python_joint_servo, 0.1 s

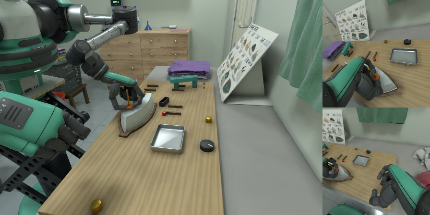R joints 114 100 -106 123 -75 54 -149, 419 -289 156, -17 57 -80, 98 1 -19, 19, tips 17 23 106, 17 71 107, 7 44 74, -10 40 66, -21 39 60. L joints 96 14 -101 113 48 -100 146, 446 -44 74, 19 -22 -96, -76 -65 0, 13, tips 18 -27 107, 18 -65 109, 6 -45 64, -10 -43 57, -22 -42 52. Torso joints 219. Base. Camera 669 -533 364, -21 85 -48, 98 21 -4
right.servo_j([1.997, 1.750, -1.851, 2.143, -1.306, 0.940, -2.593])
right.gripper.move(0.019)
right.move_thumb(0.017, 0.023, 0.106)
right.move_index(0.017, 0.071, 0.107)
right.move_middle(0.007, 0.044, 0.074)
right.move_ring(-0.010, 0.040, 0.066)
right.move_little(-0.021, 0.039, 0.060)
left.servo_j([1.684, 0.248, -1.771, 1.970, 0.837, -1.745, 2.543])
left.gripper.move(0.013)
left.move_thumb(0.018, -0.027, 0.107)
left.move_index(0.018, -0.065, 0.109)
left.move_middle(0.006, -0.045, 0.064)
left.move_ring(-0.010, -0.043, 0.057)
left.move_little(-0.022, -0.042, 0.052)
torso.move(0.219)
base.move(0.000, 0.000, 0.000)

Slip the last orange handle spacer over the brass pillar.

left.servo_j([1.691, 0.250, -1.758, 1.974, 0.846, -1.754, 2.536])
left.gripper.move(0.017)
left.move_thumb(0.018, -0.023, 0.107)
left.move_index(0.018, -0.070, 0.108)
left.move_middle(0.006, -0.044, 0.066)
left.move_ring(-0.010, -0.043, 0.058)
left.move_little(-0.021, -0.041, 0.052)
